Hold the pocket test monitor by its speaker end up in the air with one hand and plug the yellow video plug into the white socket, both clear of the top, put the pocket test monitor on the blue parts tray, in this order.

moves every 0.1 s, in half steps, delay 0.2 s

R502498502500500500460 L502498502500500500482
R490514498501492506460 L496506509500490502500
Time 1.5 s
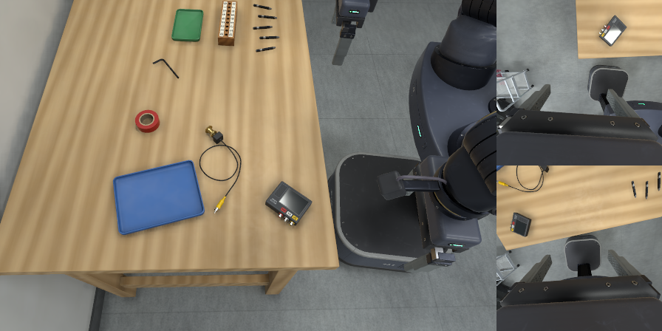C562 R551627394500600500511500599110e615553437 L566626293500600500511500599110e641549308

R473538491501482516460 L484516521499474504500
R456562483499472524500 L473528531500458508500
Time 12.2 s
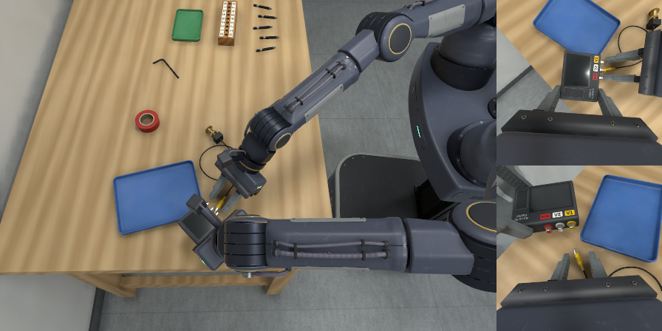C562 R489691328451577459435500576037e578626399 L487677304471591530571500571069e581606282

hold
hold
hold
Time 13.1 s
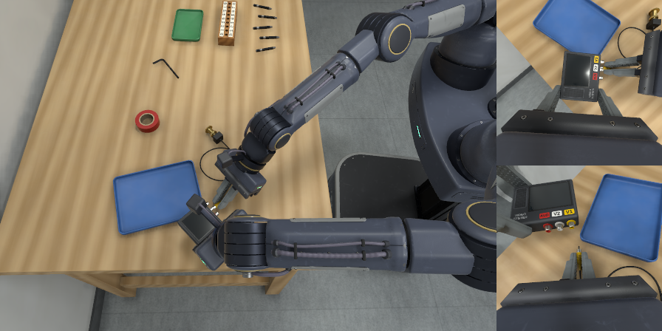C562 R489691328451577459435500576009e578626399 L487677304471591530571500571069e581606282

R533444529495496497500 L517494518502498502500
R541446531491490492500 L522494525
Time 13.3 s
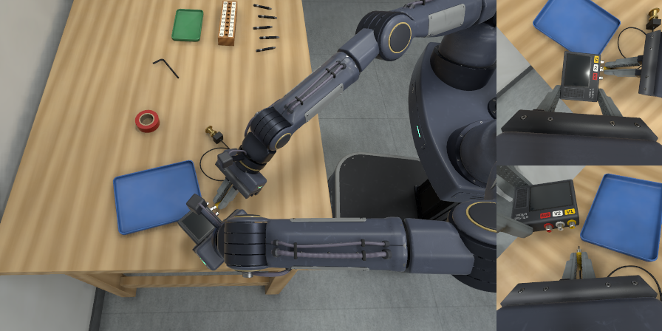C562 R490688328451577459436500577009e577618402 L487677305471591530571500571069e582605282

R539452528489486492500 L523496527
R536464522490486490500 L525496527
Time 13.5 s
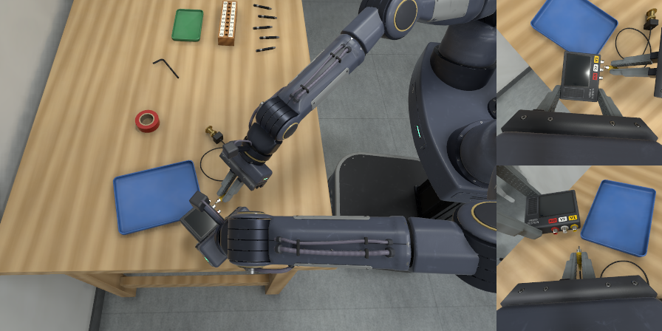C562 R494683332453577456434503575009e576608409 L489676307470590530570500571069e584603281

R529472518492488490500 L523496527500498500500
R524478515493490493500e489498545 L522494525e509490496
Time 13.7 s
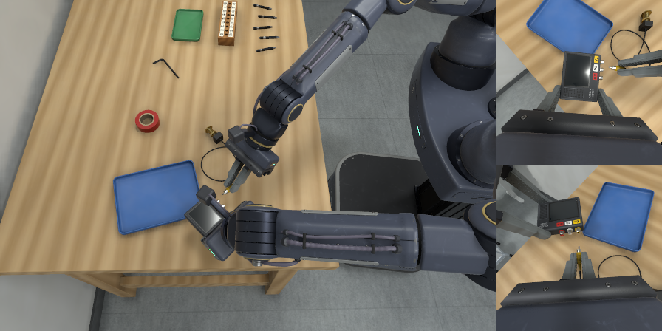C562 R498678334458576451430507571009e575604416 L492676309470590530570500571069e585601281

R515486509495494497500 L515494517502500500500
R507494504 L509496508
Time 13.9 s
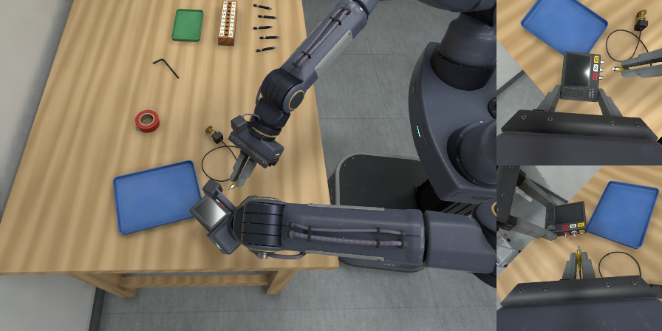C562 R500675336462576447428512568009e574603421 L494676312469591529569500572069e586599280

hold
hold
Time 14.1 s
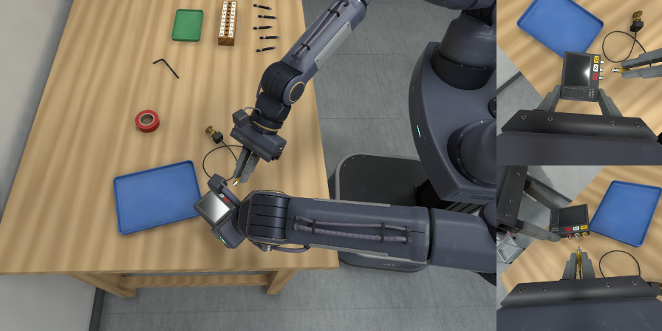C562 R501675337464575445427513567009e574603422 L495676314469590530570500572069e587599280

hold
hold
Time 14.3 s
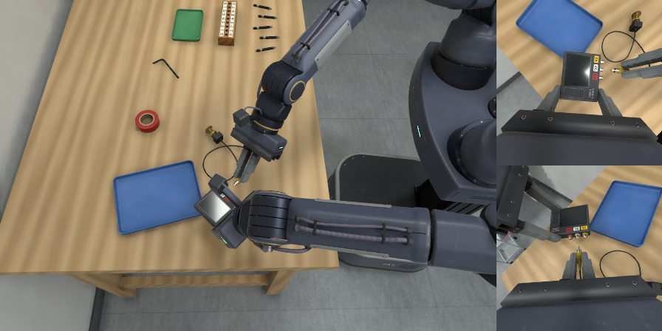C562 R501675336464575445427514567009e574603422 L495676314469590530570500572069e587599280

R504496503
R500496498500500498500
R494496491500498498500
R493496486
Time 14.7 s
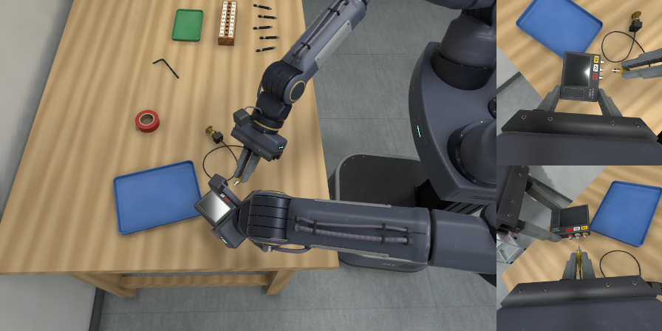C562 R501674336464576445427514567009e574603422 L495676314469590530570500572069e587599280

R494496491
R495498495
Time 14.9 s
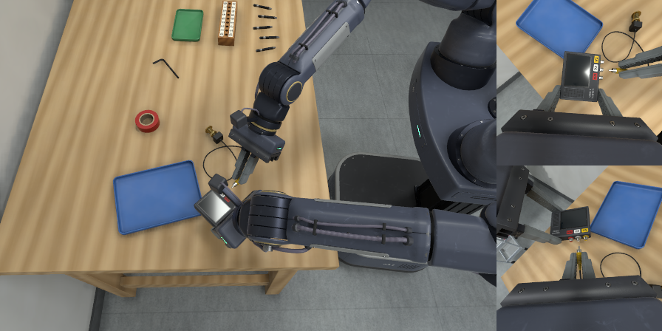C562 R500674335465576445426514566009e573605420 L495676314469590530570500572069e587599280

R497498495
R497498495
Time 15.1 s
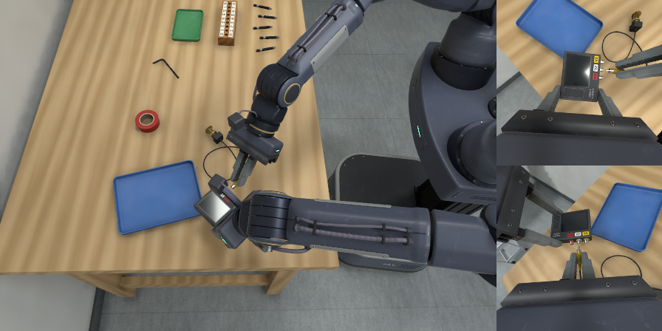C562 R499674334465576445426514566009e573606419 L495676314469590530570500572069e587599280

R495498493
R495498495
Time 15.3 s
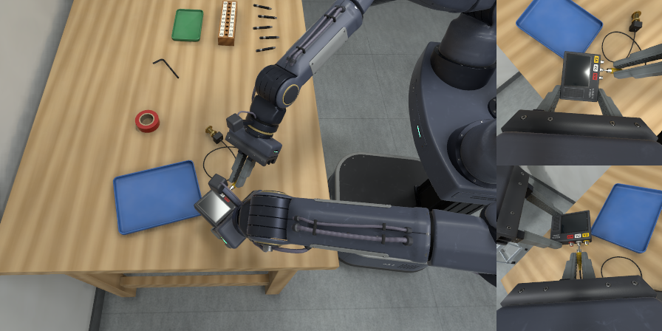C562 R499674333465576445426514566009e573607418 L495676314469590530570500572069e587599280

hold
hold
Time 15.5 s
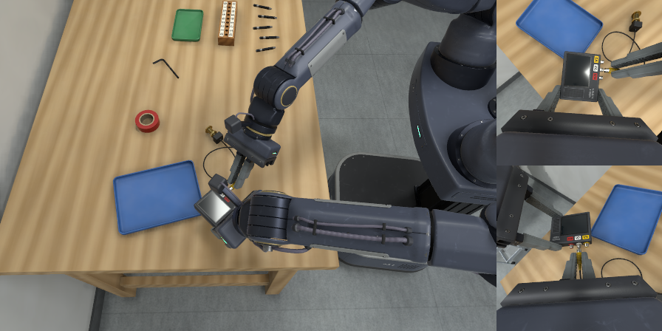C562 R498674332465576445426514566009e573608417 L495676314469590530570500572069e587599280

hold
R500498498 L503498505
R497498495 L505498507500504500500
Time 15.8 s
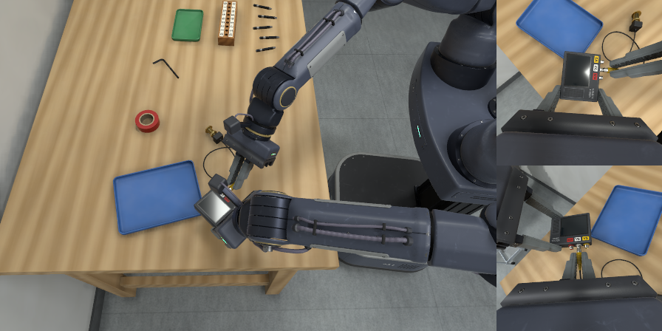C562 R498674332465576445426514566009e573608417 L495676314469590530570500572069e587599280

R495496493 L506496509
R493496493497502504500 L507496514502506498500
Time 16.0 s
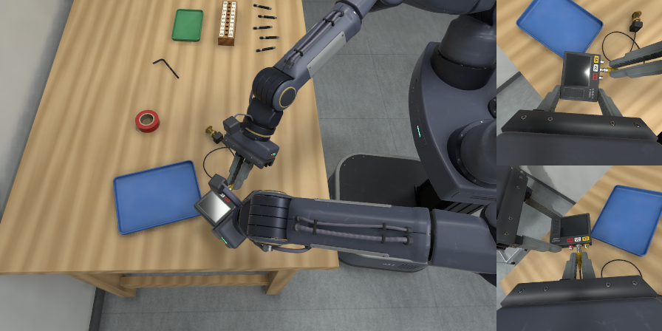C562 R497674332465576445426514566009e573609416 L495676313469590530570500572069e587599280

R492496490 L511498518505510497500
R490496490 L512498521
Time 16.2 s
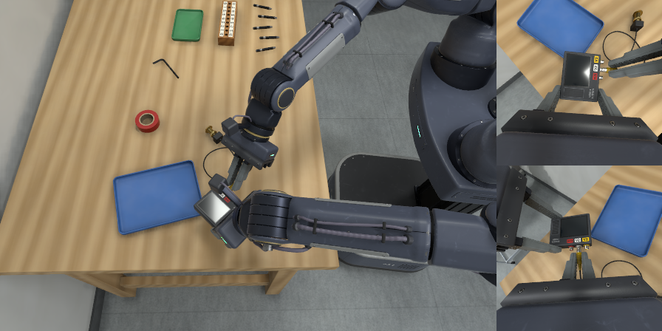C562 R497674331465576445427514566009e573610415 L495676313469591529569501572069e587598280

R490496488495500503500 L516498524505512497500
R493496486 L516498524505514497500
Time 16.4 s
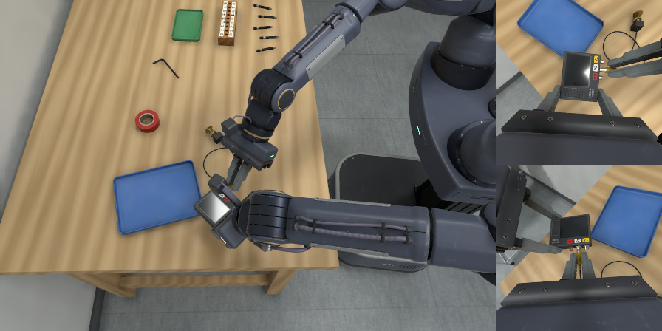C562 R496674331465576446427514567009e574610414 L495676313469590530569500572069e587598280

hold
hold
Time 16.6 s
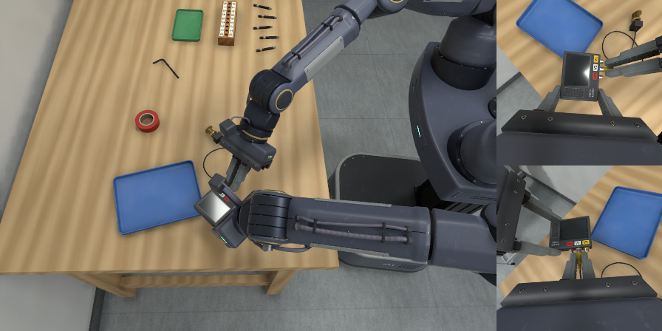C562 R496675331465576445427514566009e573611414 L495676314469590529570500572069e587598280

R497496493 L513498519505510497500
R500496498497500504500 L509498516504506499500
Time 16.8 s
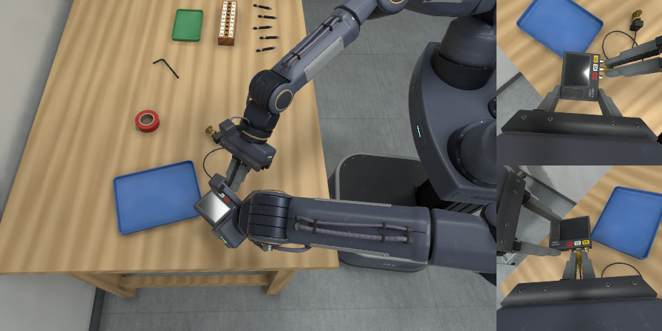C562 R496675331465576445427514566009e573611414 L495676313469590529570500572069e587598280

R504494501498500502500 L506496511502504498500
R508494502 L503496505502502498500
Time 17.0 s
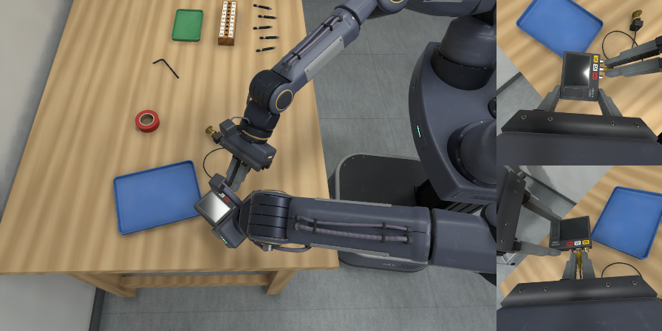C562 R496675331465576445427514566009e573611414 L495676314469590530570500572069e587598280

R507496504500498500500 L500498500500498500500
R507498504 L498498498
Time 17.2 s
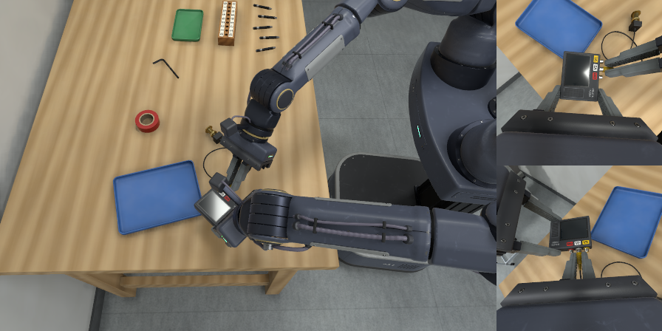C562 R496674331465576445427514567009e573610415 L496676314470590530570499571069e587598280

hold
L499498496500496502500
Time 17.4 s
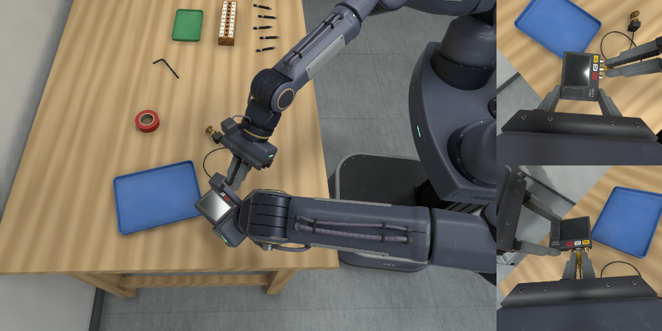C562 R496674331465576445427514567009e573610415 L496676314470590530570499571069e587598280

hold
hold
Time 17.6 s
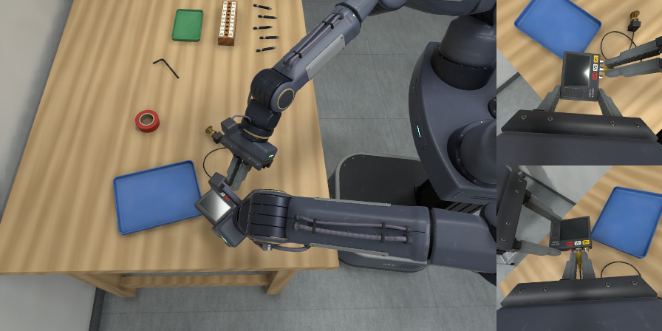C562 R496674331465576445427514567009e573610415 L496676314470590531570499571069e587598280

R506496501 L498498500500498502500
R504498499498500500515 L500498502500500500500
R504498499
